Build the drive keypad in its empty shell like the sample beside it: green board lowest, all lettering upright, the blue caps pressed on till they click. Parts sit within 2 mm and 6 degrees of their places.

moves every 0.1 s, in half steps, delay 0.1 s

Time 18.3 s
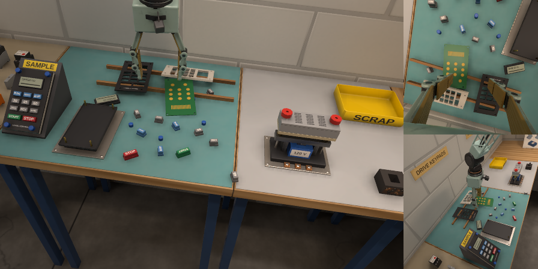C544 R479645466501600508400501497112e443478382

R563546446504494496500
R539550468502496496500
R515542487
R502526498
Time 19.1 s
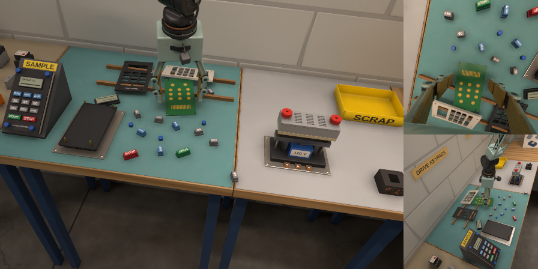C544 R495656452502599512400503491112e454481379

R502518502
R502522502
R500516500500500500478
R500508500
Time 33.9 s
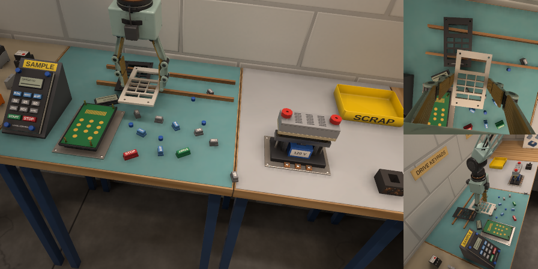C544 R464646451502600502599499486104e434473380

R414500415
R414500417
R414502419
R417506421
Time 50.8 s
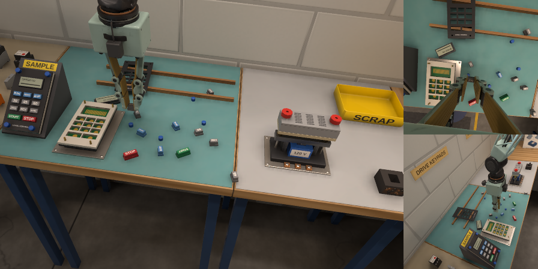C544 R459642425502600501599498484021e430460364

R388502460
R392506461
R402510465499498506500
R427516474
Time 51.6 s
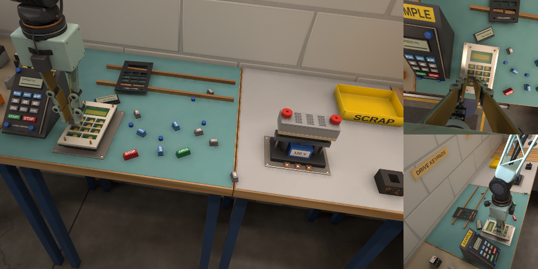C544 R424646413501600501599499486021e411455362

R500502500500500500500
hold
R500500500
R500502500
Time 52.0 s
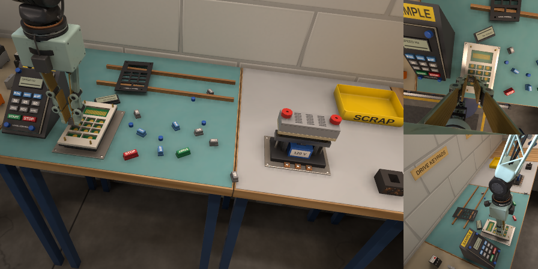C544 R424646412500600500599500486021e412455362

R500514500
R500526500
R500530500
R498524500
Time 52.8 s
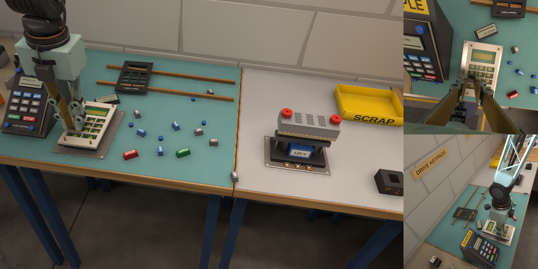C544 R424652412500600500599500486021e413458368

R500500500500500500510
R500500500500500500506
hold
hold
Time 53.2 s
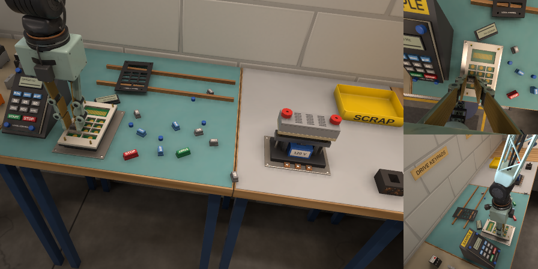C544 R424652412500600500599500486031e413458368

hold
hold
R502490500
R502470500
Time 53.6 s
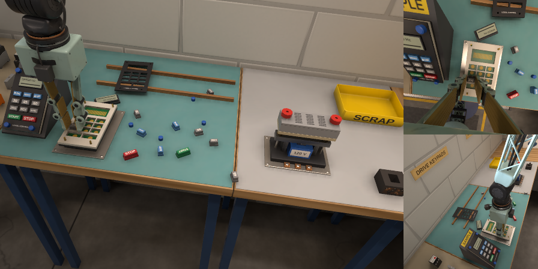C544 R424652412500600500599500486027e413458368

R522460494500488500506
R553466489500468500500
R579480485498450500500
R583490485498440500500
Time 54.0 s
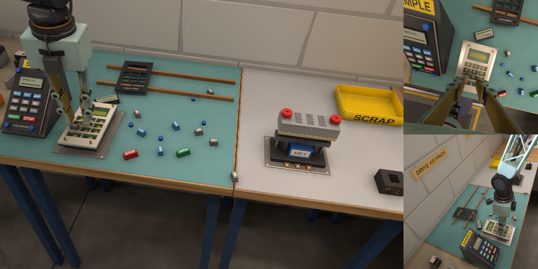C544 R431644411500600501600500502033e415454361

R579496485500436498500
R575502485500434498500
R571500486500432496500
R569500488500432496500
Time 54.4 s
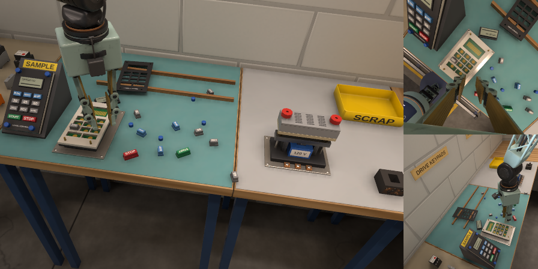C544 R448643407498600501587501548033e425454357

R567500486500432496500
R569502486500432496500
R569502486500432496500
R573502485500432496500
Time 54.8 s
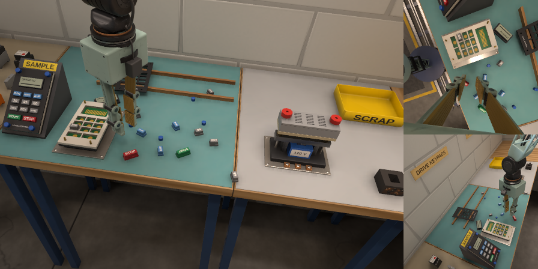C544 R461643405499600501558500582033e434455355

R575510485500432496500
R577526485500434498500
R575538487500438498500
R551544489500456496500
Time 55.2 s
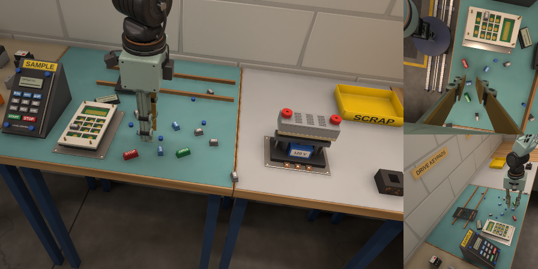C544 R479647401498600501505499600033e444458354

R526540496500474496500
R508526499500488496500
R502510500
hold
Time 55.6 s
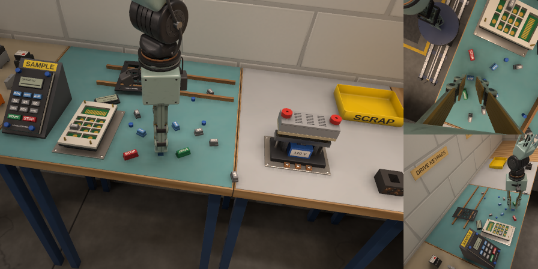C544 R484654400499600500487500599033e452464358

hold
R500512500
R498520498
R498524500
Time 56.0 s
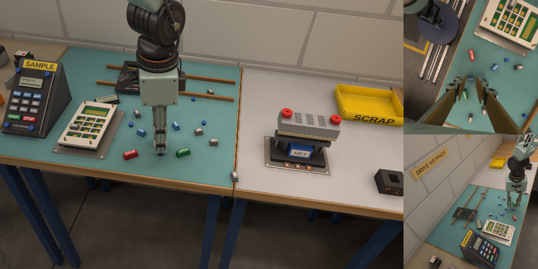C544 R484655400499600500487500599033e452464358

R500518500500500498483
hold
R500502500500502500500
hold
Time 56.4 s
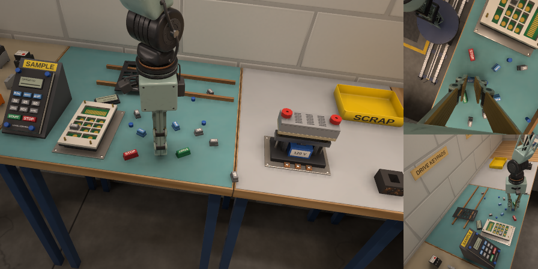C544 R484658400500600500487500599021e453467361

R500498500
R498478498
R496456500500506500494
R479438510500532500500
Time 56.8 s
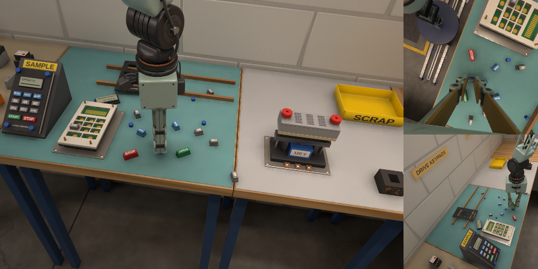C544 R484655400500600500488500599021e452466360

R462434519500558500500
R450448525498570500500
R446470525500570502500
R446490527500570504500
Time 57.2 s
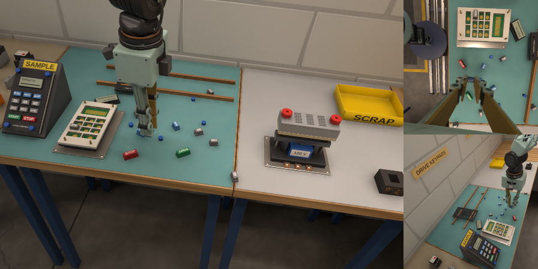C544 R475643404501600500530499595021e442458354

R446496525500570504500
R448500525500570502500
R448500525500570502500
R446500525502570502500
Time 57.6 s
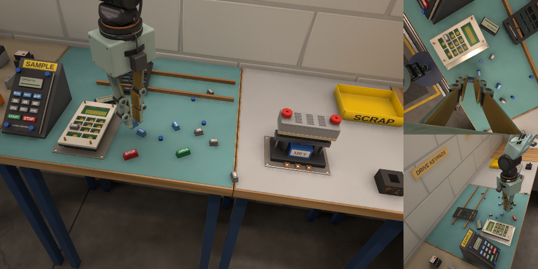C544 R464642409501600499574500567021e434456356

R444502525502570502500
R442502525502570502500
R438502530500570502500
R435506532500566502500
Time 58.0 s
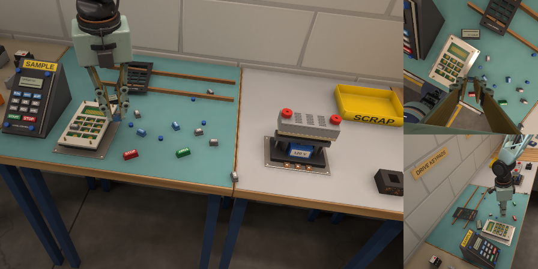C544 R452642415501600500598499520021e427456360

R440512527500552504500
R456518520502532504500
R475516512502514504500
R490508505
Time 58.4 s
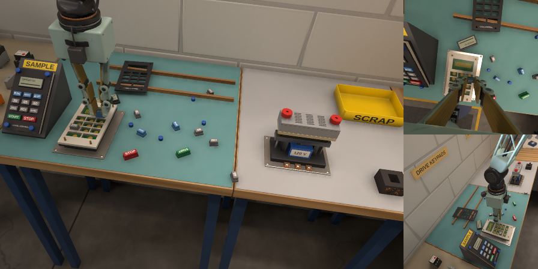C544 R440645421501600499599499487021e420458365

hold
hold
hold
R500514500
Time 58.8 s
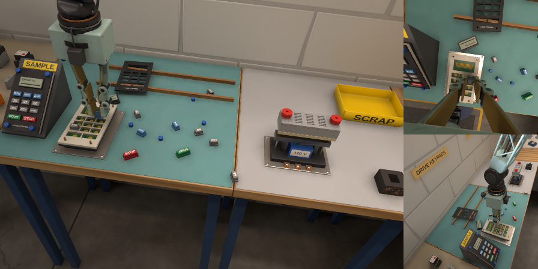C544 R440646421500600500599500487021e421458366

R500528502
R500532502
R500522500
R500512498
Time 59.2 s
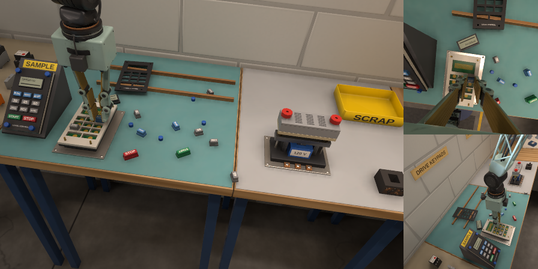C544 R440651421500600499599500487021e422461370

hold
hold
R500502502500500500510
R500502502500500500506
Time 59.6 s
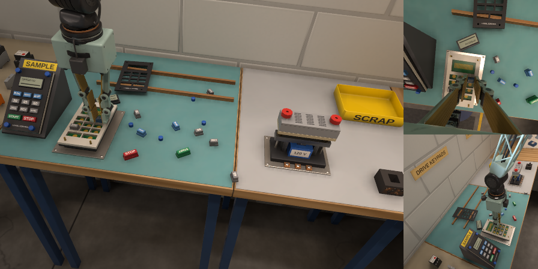C544 R440652421500600500599500487021e422462370

hold
hold
hold
hold
R500488500
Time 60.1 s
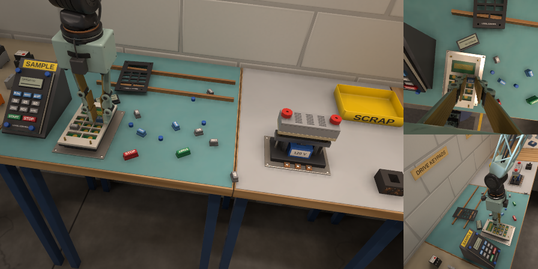C544 R440652421500600500599500487027e422462371

R502468500
R511460507500484500506
R526468520500454500500
R535482527500430500500
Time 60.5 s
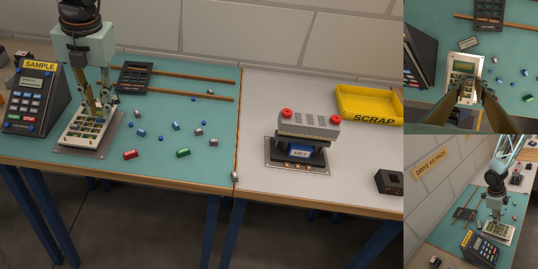C544 R440647421500600500599500488027e421459367

R536490525500424500500
R532496523500424500500
R530500523500422498500
R528500522502422498500
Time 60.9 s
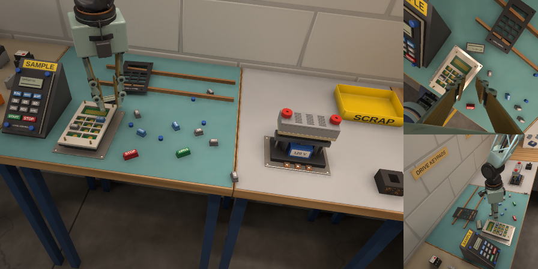C544 R447644426499600500593501537033e425460367

R528502520502422498500
R528502522502420500500
R528506522500420500500
R528510520500420498500
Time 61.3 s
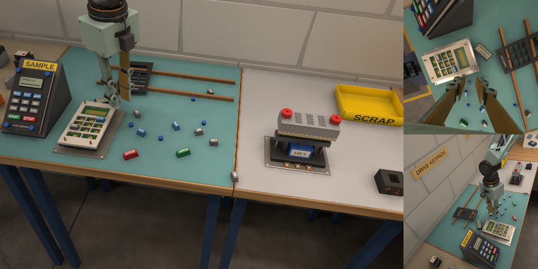C544 R454644432499600500550500587033e428463369

R526516520502420498500
R526524518502422500500
R524530516502426500500
R515538513502438500500
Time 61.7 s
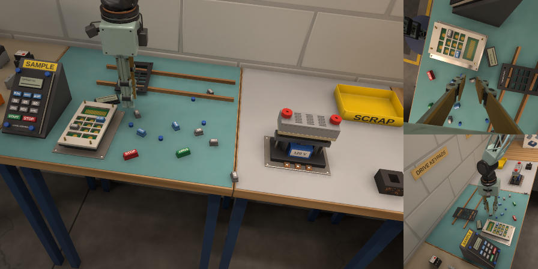C544 R460647436499600499492501600033e432467373

R507536507502456498500
R504520504502478498500
R500504500
hold
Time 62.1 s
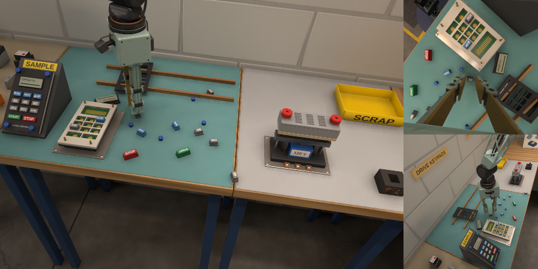C544 R462654438499600499459500591033e435471378

hold
R500512498
R500522498
R500524500
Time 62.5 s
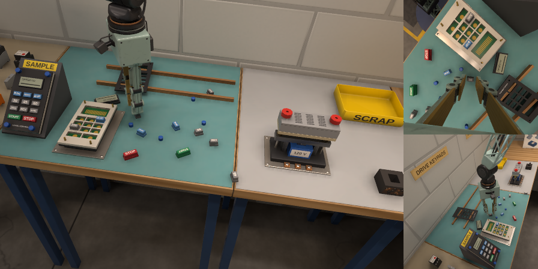C544 R462654437500600500459500591033e435471378

R500516500500500500483
R500508500
hold
hold
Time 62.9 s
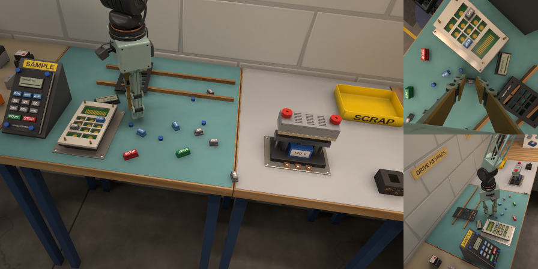C544 R462658437500600500459500591033e436474381

hold
hold
R500496500500500500494
R500480500
R496460498500506500500
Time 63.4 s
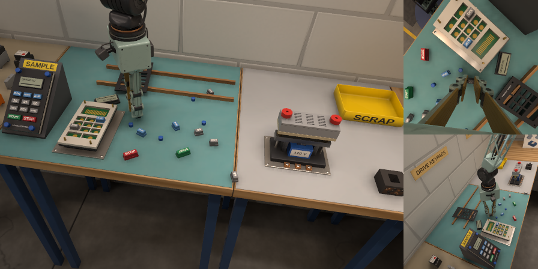C544 R462658437500600500459500591021e436473380

R485442493500534500500
R475438486500562500500
R466452481498574500500
R460468479498574500500
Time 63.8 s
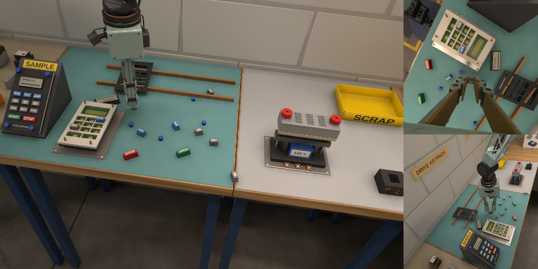C544 R459647436500600501483499598021e432466373

R458484482498574502500
R458488480498574502500
R460494479500574502500
R460498477498576502500
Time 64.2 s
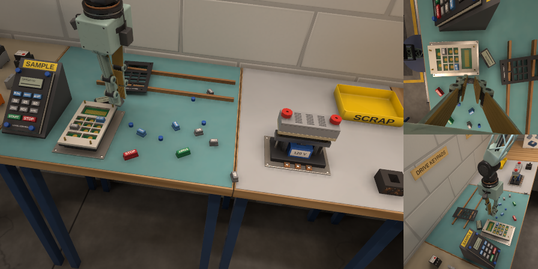C544 R451642432501600501531499595021e425461368

R460500479500576502500
R458500480498576502500
R458500478498574502500
R456502476498574502500
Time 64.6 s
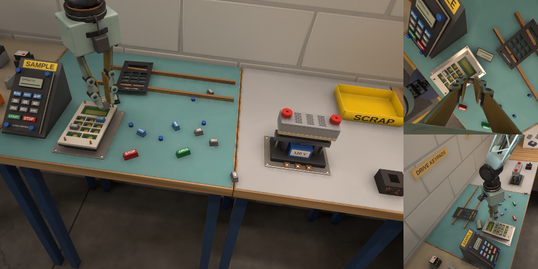C544 R442642427501600501582499557021e420458366

R452504476500574502500
R448504475500572502500
R448508475500562502500
R458516478498540502500
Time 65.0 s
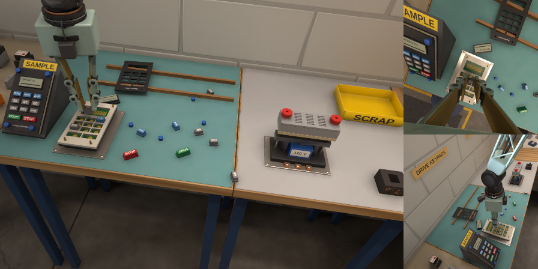C544 R431643422501600501600499506021e414456364

R473518484498520502500
hold
R498502498
hold
